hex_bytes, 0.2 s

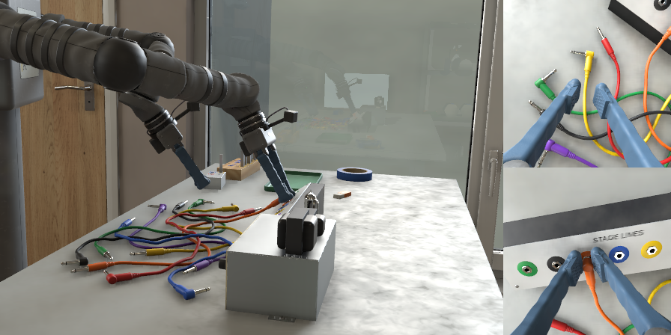R 84 313 1353, 44 89 -12, -25 -1 -97, 12. L -117 307 1456, 55 82 15, 27 0 -96, 19. Camera 388, 0 18 98, 100 -2 0

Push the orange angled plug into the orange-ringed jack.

800800800800800800CBB81B803882800800800D8C
